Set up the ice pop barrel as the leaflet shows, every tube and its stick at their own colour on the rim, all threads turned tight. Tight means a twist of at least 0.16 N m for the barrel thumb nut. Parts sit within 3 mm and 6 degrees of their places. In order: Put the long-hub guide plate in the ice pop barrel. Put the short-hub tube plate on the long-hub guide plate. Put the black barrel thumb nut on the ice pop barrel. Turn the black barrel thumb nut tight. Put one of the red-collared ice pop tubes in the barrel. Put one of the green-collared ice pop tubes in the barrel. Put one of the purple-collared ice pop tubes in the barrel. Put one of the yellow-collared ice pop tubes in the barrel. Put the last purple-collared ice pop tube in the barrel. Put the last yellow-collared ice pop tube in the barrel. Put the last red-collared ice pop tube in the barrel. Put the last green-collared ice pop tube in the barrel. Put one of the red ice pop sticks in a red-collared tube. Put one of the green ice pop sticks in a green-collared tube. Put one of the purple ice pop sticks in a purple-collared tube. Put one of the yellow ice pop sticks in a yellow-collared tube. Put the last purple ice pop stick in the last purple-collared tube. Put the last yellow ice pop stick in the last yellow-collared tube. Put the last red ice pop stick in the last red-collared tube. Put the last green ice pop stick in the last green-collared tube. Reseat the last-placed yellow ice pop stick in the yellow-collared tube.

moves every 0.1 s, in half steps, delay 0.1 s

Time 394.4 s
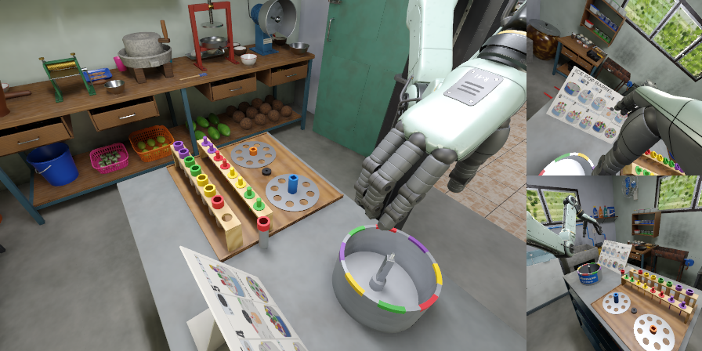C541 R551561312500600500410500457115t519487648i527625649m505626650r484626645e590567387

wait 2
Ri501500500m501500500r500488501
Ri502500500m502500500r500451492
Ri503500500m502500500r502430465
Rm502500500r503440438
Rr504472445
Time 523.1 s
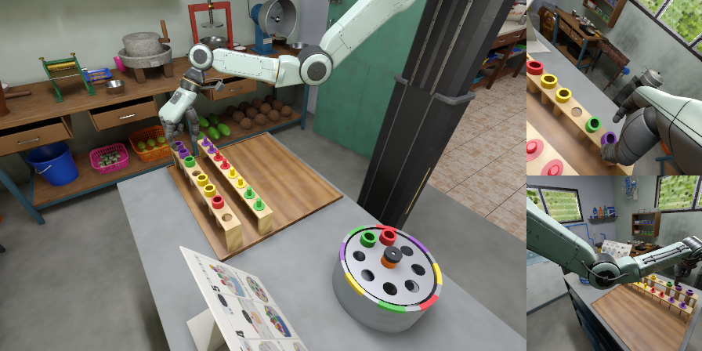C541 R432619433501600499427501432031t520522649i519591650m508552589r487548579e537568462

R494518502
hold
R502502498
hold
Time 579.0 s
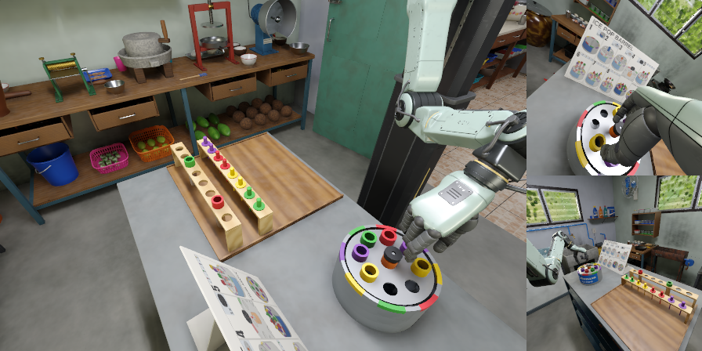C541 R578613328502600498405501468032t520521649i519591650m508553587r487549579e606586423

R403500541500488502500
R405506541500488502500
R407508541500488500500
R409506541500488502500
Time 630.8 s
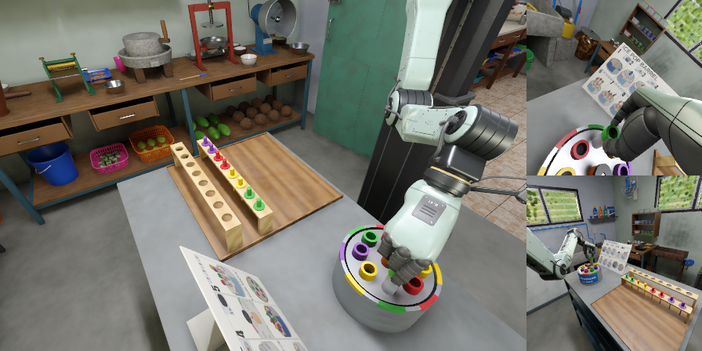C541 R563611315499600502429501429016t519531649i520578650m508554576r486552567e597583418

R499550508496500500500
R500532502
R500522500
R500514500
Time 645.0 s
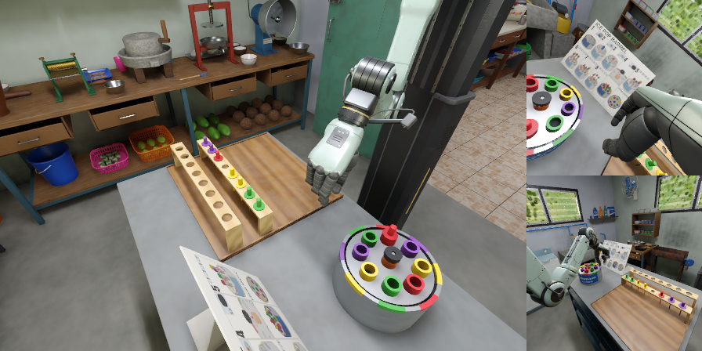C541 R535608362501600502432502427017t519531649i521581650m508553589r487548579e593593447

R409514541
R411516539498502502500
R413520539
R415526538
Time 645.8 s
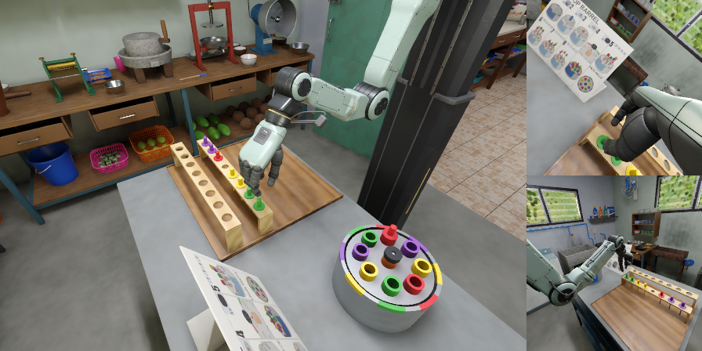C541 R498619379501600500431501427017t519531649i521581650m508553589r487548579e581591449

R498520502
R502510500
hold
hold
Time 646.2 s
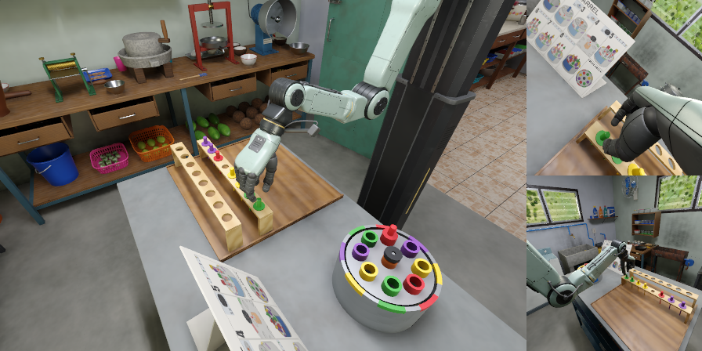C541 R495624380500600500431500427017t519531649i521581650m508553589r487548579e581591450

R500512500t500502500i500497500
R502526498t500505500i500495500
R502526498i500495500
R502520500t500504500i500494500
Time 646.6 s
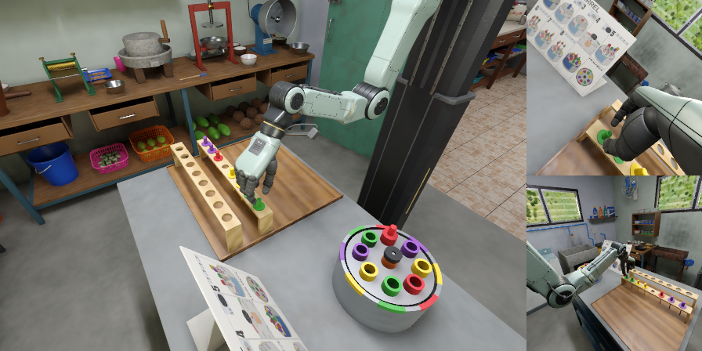C541 R495627380500600500431500427014t519533649i521579650m508553589r487548579e582592450

R500514500t500504500i501494500
R500508500t500504500i501494500
Rt500504500i501494500
Rt500504500i500494500
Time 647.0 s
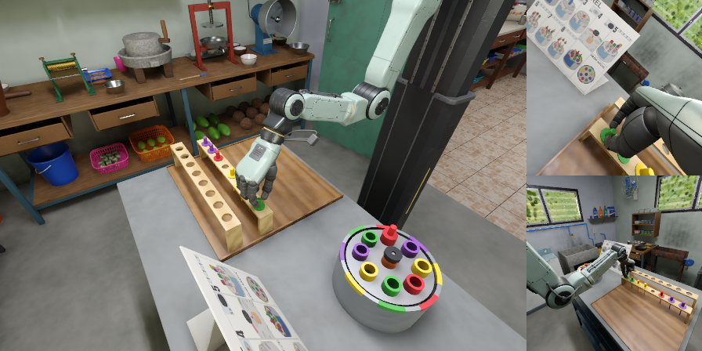C541 R495630379500600500431500427005t520538649i522572650m507553589r487548579e583592451

Rt500504500i500499500
Rt500502499i500496498
R500500502t500506498i501492497m500500498r500500498
R500484502t501509497i502488496m501500496r500500496
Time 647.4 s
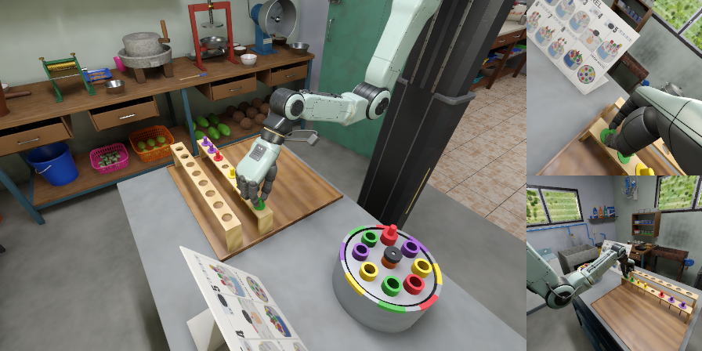C541 R496630379500600500431500427002t520541649i521570651m507553589r487548579e583592451

R500462500i502490497
R500432500t501510497i502490497m500500496r500500496
R502408498m500500496r500500497
R515398491m500500496r500500497
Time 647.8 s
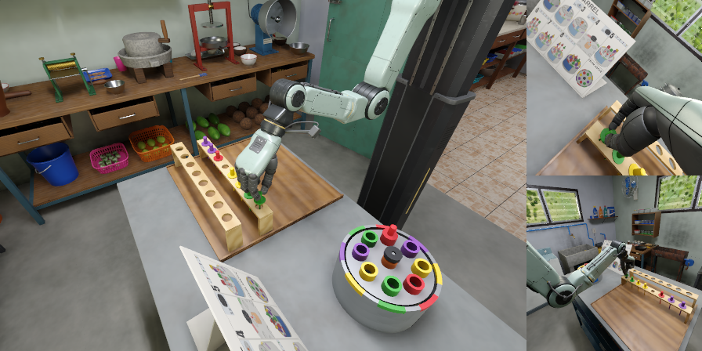C541 R496622380500600500431500427000t519541648i522568650m508553585r487548575e581591450

R535404481m500500496r500501497
R560424467502496498500
R581446458502494498500m500500496r500501497
R591462451500494500500
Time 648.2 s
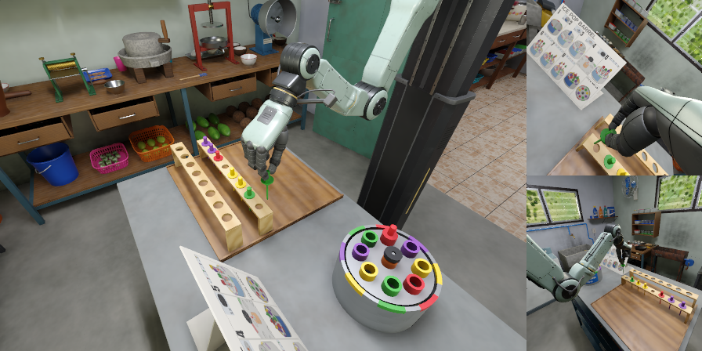C541 R503602376500600500432500427000t519541648i522568650m508553580r487549571e579590445

R594474449500494500500m500501497r500501498
R599484450500494498500
R599488450500494498500t502509498r500502498
R596490449500494498500
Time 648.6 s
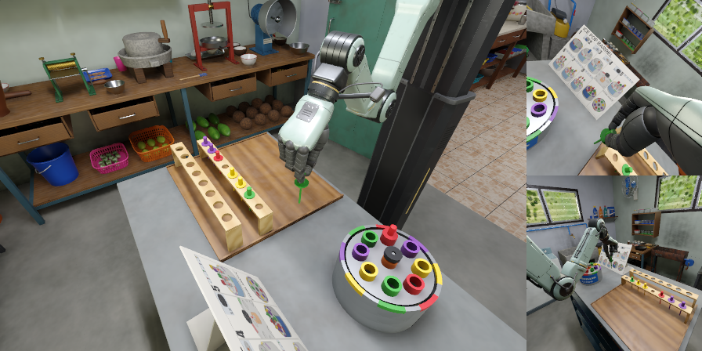C541 R524596365499600500435499424001t519541648i522568650m508554577r486550569e585591442

R596494449500494498500
R597498451500494498500
R595502453500494498500
R585512456500494498500
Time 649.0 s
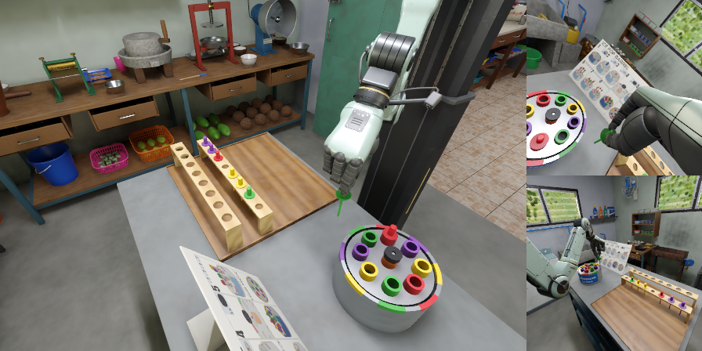C541 R545594353499600500438500421001t520541649i522568650m508554576r486552567e592591439

R571522463
R543524479
R516520493500498500500
R502512500
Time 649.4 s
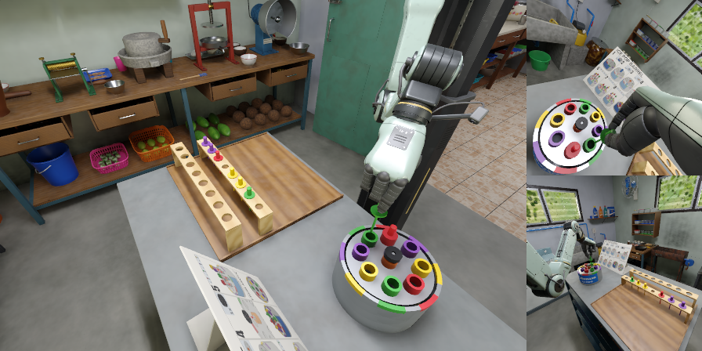C541 R561598345500600500440500420001t520541649i522568650m508554576r486552567e597591438

R498504502
hold
hold
R502512498
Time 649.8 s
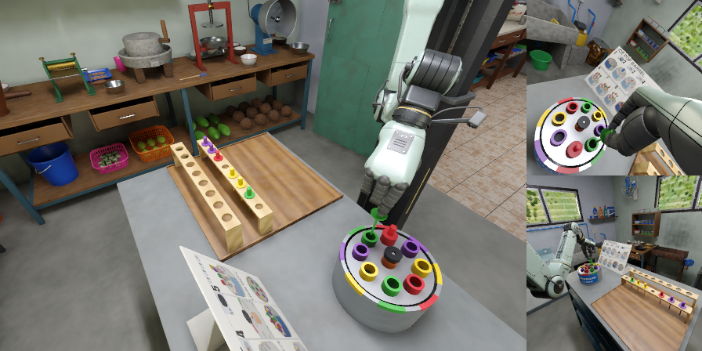C541 R561600345500600500441500419001t520541649i522568650m508554576r486552567e598592439

R502528496502500502500
R500548498
R500562500
R500562500
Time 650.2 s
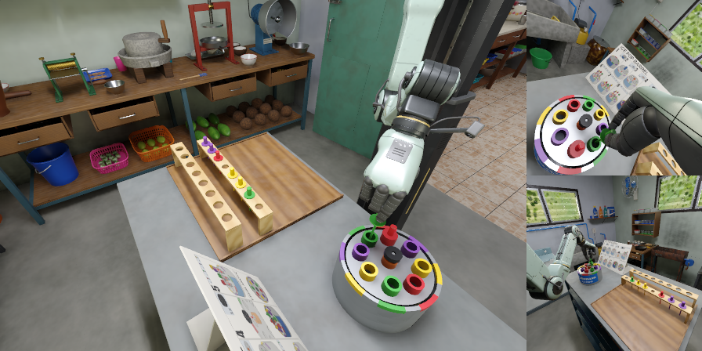C541 R561606344499600502441501419001t520541649i522568650m508554576r486552567e598592441

R502548500
R500534502
R500524500
hold
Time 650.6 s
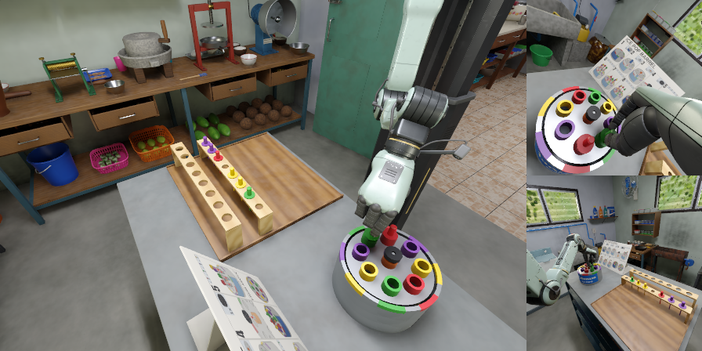C541 R561617344499600502441501419001t520541649i522568650m508554576r486552567e600594445

hold
R500500502
hold
Rt502509497i500491497m500500499
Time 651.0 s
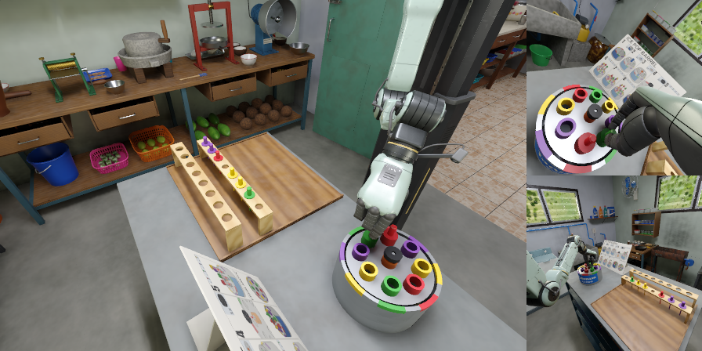C541 R561619344499600501441500419001t520541649i522568650m508554576r486552567e600594446

R500500500500502500500t501504499i500496499
Rt500499500i501500500m500500501
R500500500500502500500i501500500m500500501
Rt500499500i500501500
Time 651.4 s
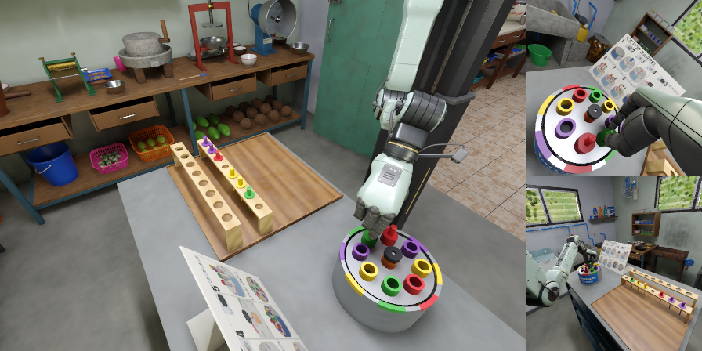C541 R561618344499600501440500420002t520540649i522569651m508554576r486552567e600594446

Rt500499500
Rt500498500i499502500
Rt500494500i499507499m500499502r500499502
Rt500492500i499510499m500498505r500498506
Ri499509500m500499504
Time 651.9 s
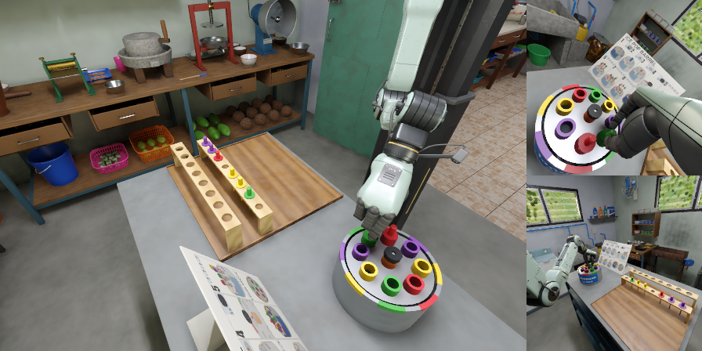C541 R561619344499600501440500420009t519536649i521573650m508553578r487551568e600594446

Rt500497500m500499509r500499507
Rr500499506
R500492500m500500506r500499506
R500478498
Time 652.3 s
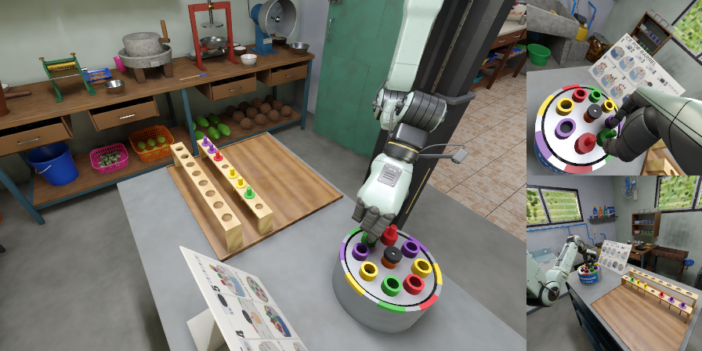C541 R561618344499600501440501420016t519531649i521581650m508552587r487549577e600594446

R496456502m500501502
R489430511
R472430526500502500500
R445458548502504500500
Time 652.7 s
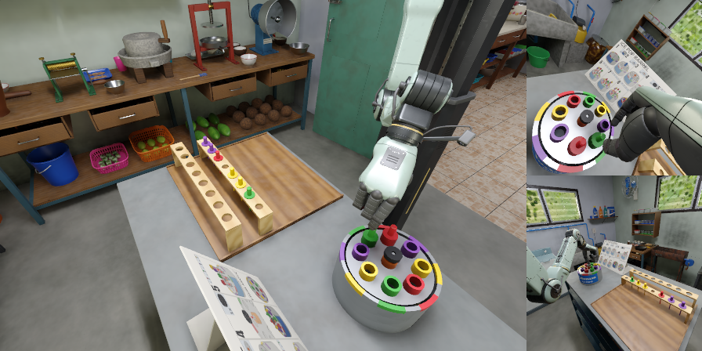C541 R559607346499600501440500420016t519531649i521581650m508553589r487549579e599593443

R427488566502506500500
R421504572500506500500
R421508572500506500500
R423510572500506500500
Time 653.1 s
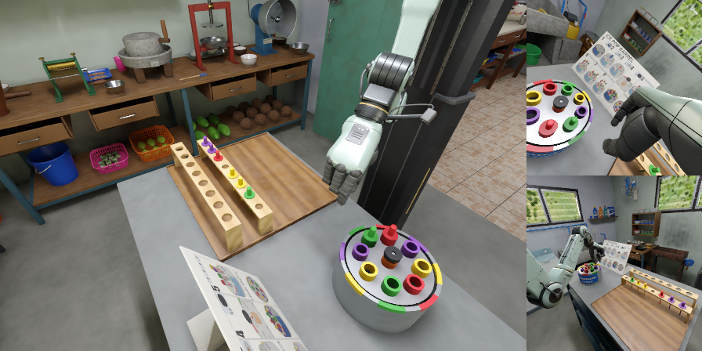C541 R544604361499600501436500423016t519531649i521581650m508553589r487549579e596594447

R423510570500506500500
R423512572502506500500
R423510572502506502500
R423510570500506502500
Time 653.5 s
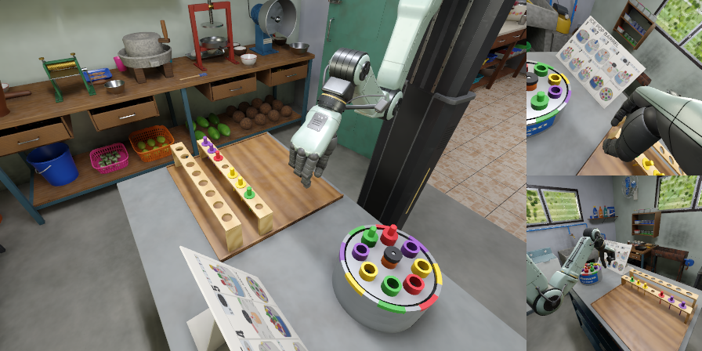C541 R527607377500600501433501426016t519531649i521581650m508553589r487549579e595594454

R423510570500506500500
R423510572500506500500
R423510570500506502500
R423510570500506502500
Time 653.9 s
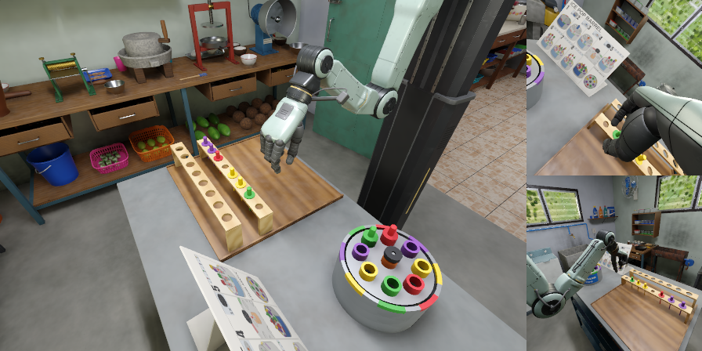C541 R510609393500600500430500429016t519531649i521581650m508553589r487549579e591594457

R423510570502506500500
R421510570502506500500
R421510570500506502500
R423508572500506502500
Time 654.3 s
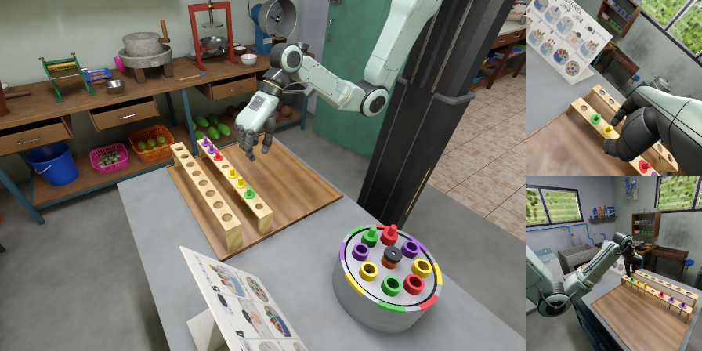C541 R492611409500600500427500432016t519531649i521581650m508553589r487549579e584593458

R425510572500506500500
R423510570500506502500
R423510570502506502500
R423508570502506500500
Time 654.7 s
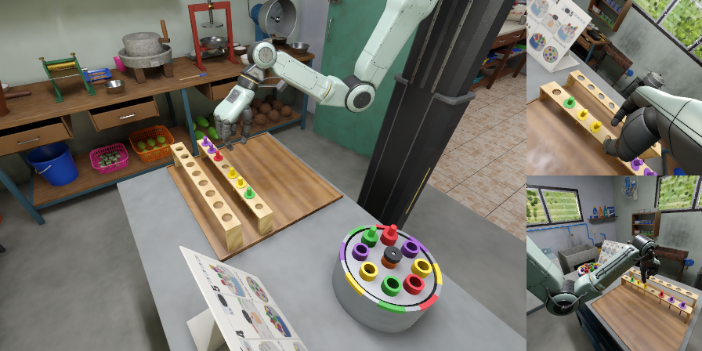C541 R475614425500600500424500435016t519531649i521581650m508553589r487549579e574590461

R423510572500508500500
R423512572500508502500
R431520565
R444534552500504502500
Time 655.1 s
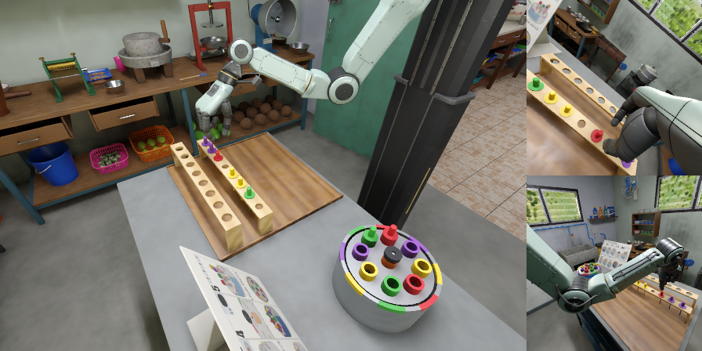C541 R458616442501600500421501438016t519531649i521581650m508553589r487549579e562586465

R462540533
R483532513
R498518502
hold
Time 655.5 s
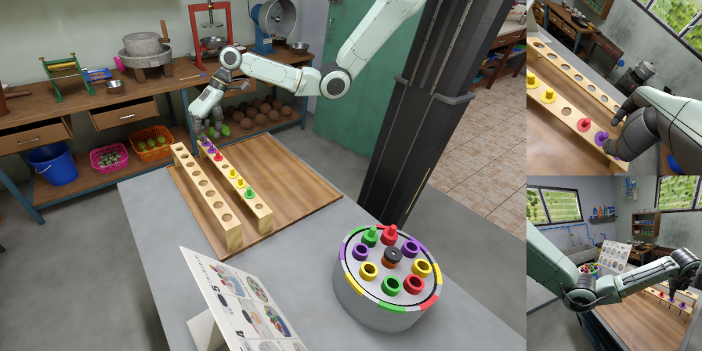C541 R451624448501600499420500440016t519531649i521581650m508553589r487549579e556583468

R502500498
hold
hold
R502514498t500503500i500496500
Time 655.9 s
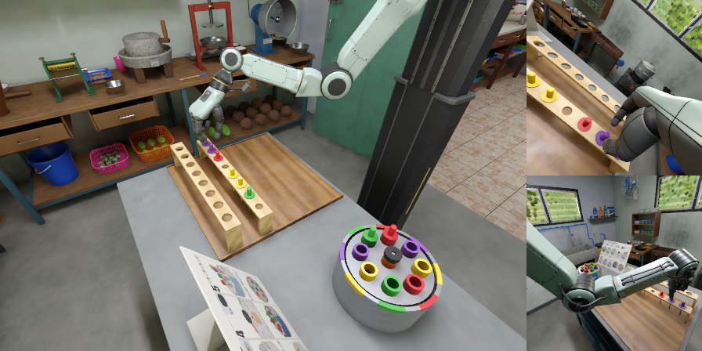C541 R451624448500600500420500440016t519531649i521581650m508553589r487549579e557583468

R502528496t500505500i500494500
R502528498t500505500i500494500
R502522500t500504500i501494500
R500514500t500504500i501494500
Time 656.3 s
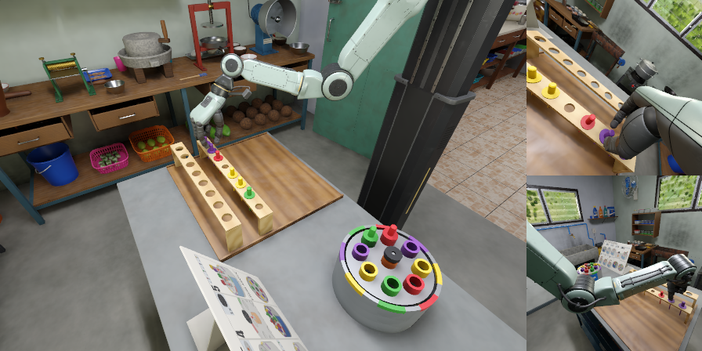C541 R452629448500600500420500439009t519536649i521575650m508553589r487549579e558583468

R500508500t500504500i501494500
Rt500504500i501494500
Rt500504500i501494500
Rt500501500i500497499
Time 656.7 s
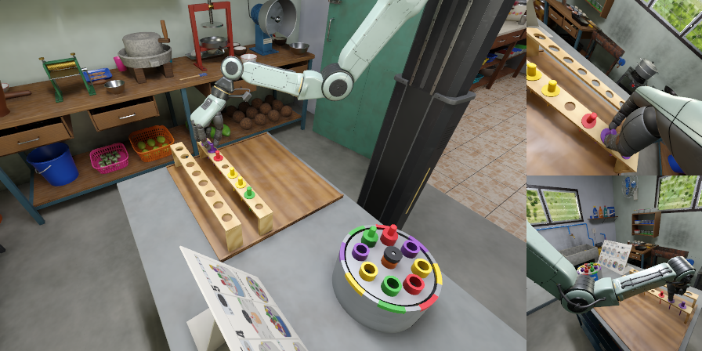C541 R452630447500600500420500440002t520540649i522569651m508553589r487549579e558584468

Rt500504498i500494497m500500499r500500499
R502500500t501508497i501490496m500499496r500500496
R500486500t501511497i502489497
R500466500i502490497m500500496r500500496
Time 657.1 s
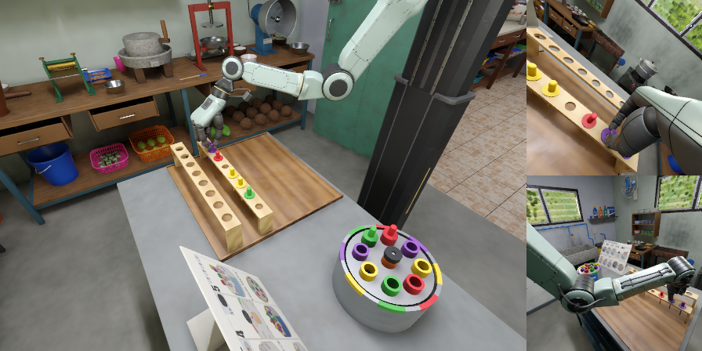C541 R452630447500600500420500440001t520540648i522568650m508552587r487549577e558584468

R500436500m500500496r500500497
R502410500m500500496r500500497
R507400491m500500496r500501497
R516406479
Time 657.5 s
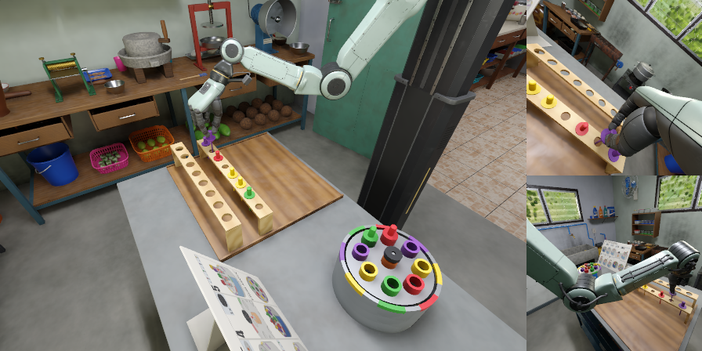C541 R452615447500600500420500440000t519541648i522568650m508552582r487549573e556583468

R539432457m500500496r500501497
R559460437
R569480425m500500497r500501497
R572490420t502509497m500501498
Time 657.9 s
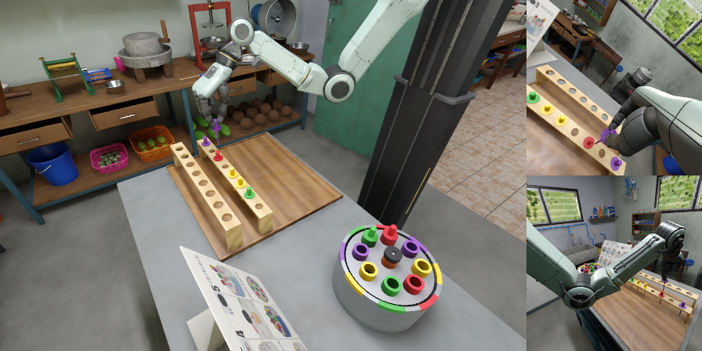C541 R462601437499600500420499440000t519541648i522568650m508552578r487550570e558584465

R572496422
R571498425500498498500m500501499r500501499
R571496425
R570496423
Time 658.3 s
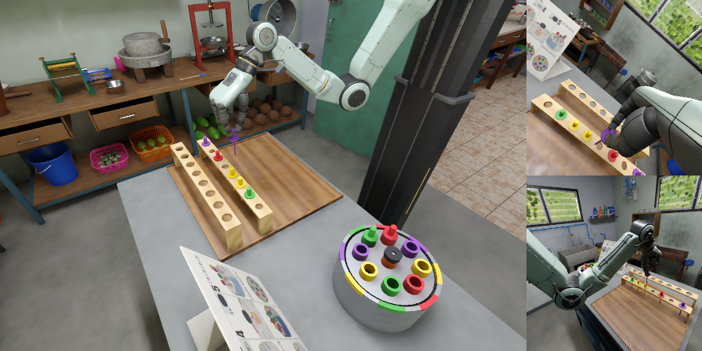C541 R478600419500600500421500439001t519541648i522567650m508554576r487551568e568588459

R572496422
R572496422
R573496424
R571496425500498500500
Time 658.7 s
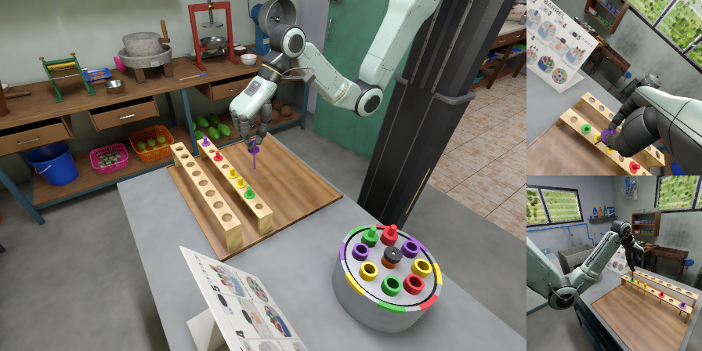C541 R493599401500600500421500439001t519541648i522567650m508554576r487552567e578591454

R571496425
R570496423
R571496425
R571496425500498498500t503510498
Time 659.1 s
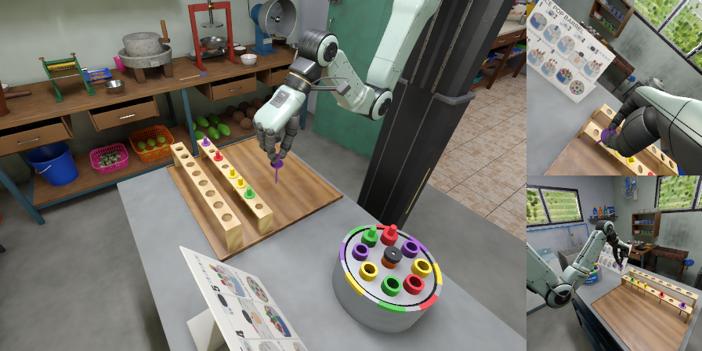C541 R509598384499600501421500439001t519541648i522567650m508554576r487552567e584592450

R571496425
R571496425
R571496425
R570496423
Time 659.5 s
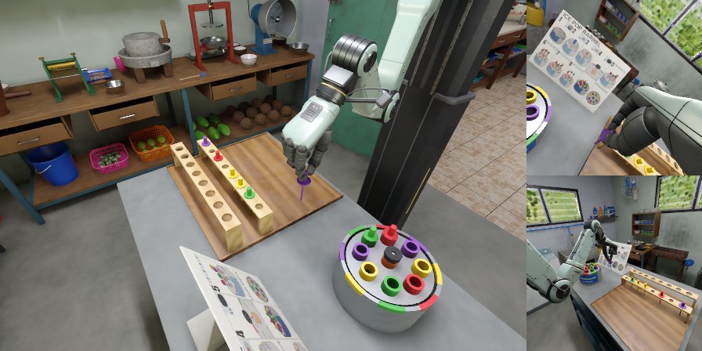C541 R525598367500600501421500438001t520541649i522568650m508554576r487552567e588592444

R570496423498498500500
R573496424
R571496425
R569496427500498498500
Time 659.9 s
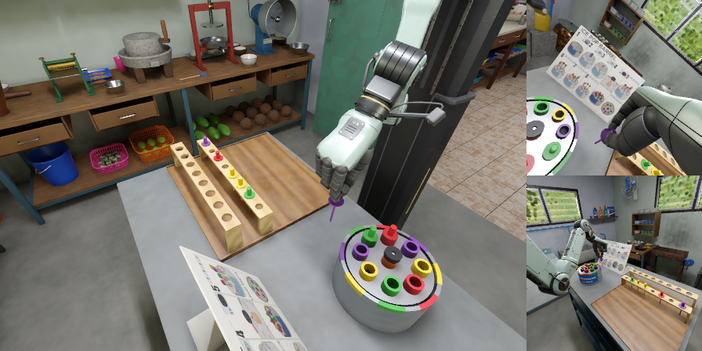C541 R541597350499600500422500438001t520541649i522568650m508554576r487552567e591590436

R563502433
R552510444
R532514466
R513514489
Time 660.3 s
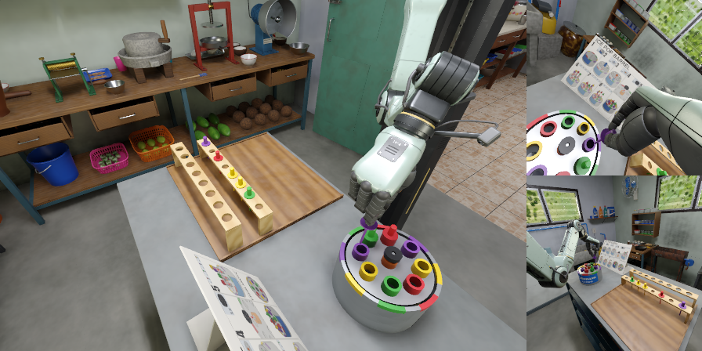C541 R553598336500600501422501437001t520541649i522568650m508554576r487552567e595587427

R502508500
R498502502
hold
hold
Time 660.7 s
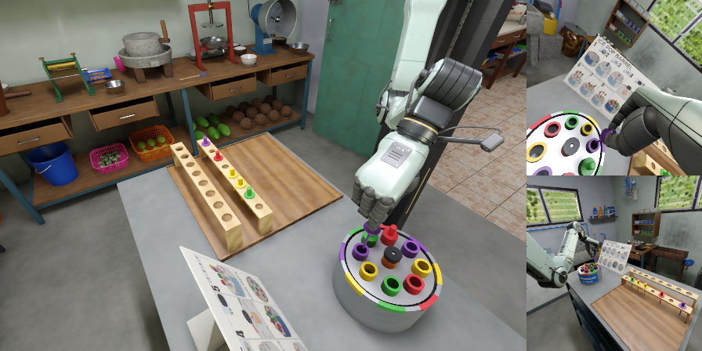C541 R554600335500600500422500437001t520541649i522568650m508554576r487552567e595587427

R498512500
R496528502
R496550502
R498566502
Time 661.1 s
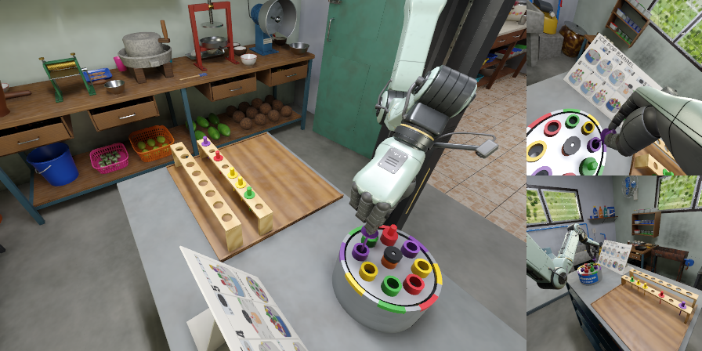C541 R553604335500600500422500437001t520541649i522568650m508554576r487552567e595588429

R500562500
R500548500
R500534500
R500524502
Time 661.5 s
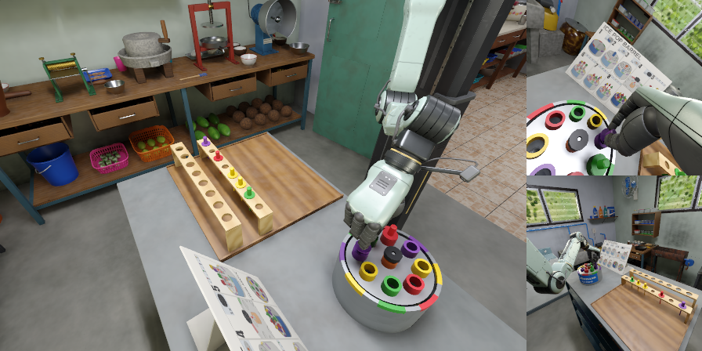C541 R553616335500600501422501437001t520541649i522568650m508554576r487552567e597590434

R500512502
hold
hold
R500500500500502498500t502507498i500493498
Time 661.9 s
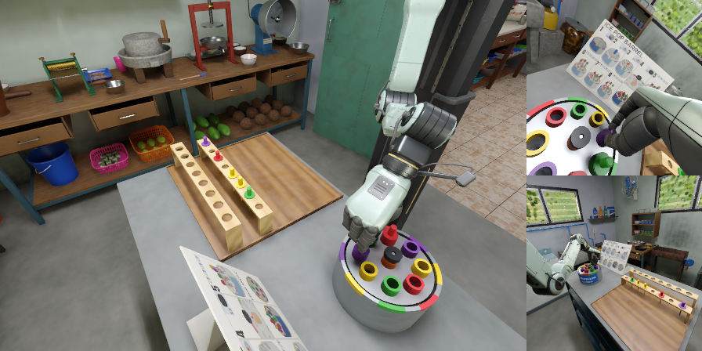C541 R553619335500600500422500437001t520541649i522568650m508554576r487552567e597591435

R500500500500504498500t501502499i500498499
Rt500499500i501500500
Ri501500500
Rt500499500i500501500
Rt500499500
